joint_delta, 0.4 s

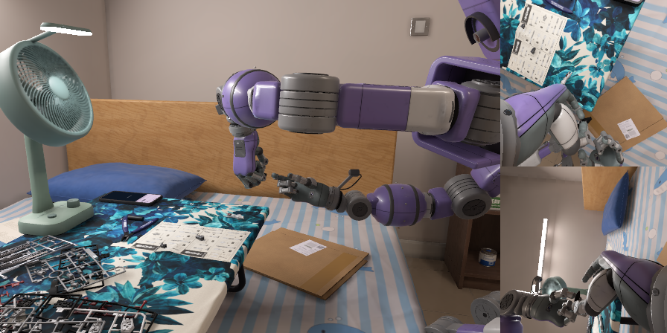R joints 71 -9 -60 66 22 16 117, 533 301 295, -9 88 47, 96 19 -18, 26, tips 15 18 124, 16 75 125, 6 44 74, -10 41 66. L joints -38 107 77 84 111 -87 116, 534 363 303, 13 -79 -60, 24 -56 79, 1, tips 18 -35 106, 18 -57 108, 7 -44 66, -10 -42 58. Torso joints 190. Camera -267 903 563, 82 -51 -24, -53 -85 1

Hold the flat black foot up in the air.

R502466506473499492489500t500500500i500500500m500500500r500500499 L488475505517575523494499t500498499i500502499m500500500r500501501
